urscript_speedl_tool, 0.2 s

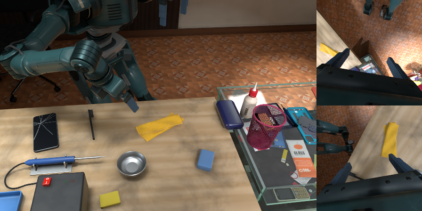R -99 538 609, 29 90 33, 74 1 -67, 110. L 63 408 893, 0 100 0, 62 0 79, 110. Camera 1597, 2 68 73, 100 -2 0

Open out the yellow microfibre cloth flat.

speedl(in_tool([0.075, 0.122, 0.079, 0.05, -0.40, 0.62]), a=5) # right
rq_move(0) # right
speedl(in_tool([0.000, 0.000, 0.000, 0.00, 0.00, 0.00]), a=5) # left
rq_move(0) # left
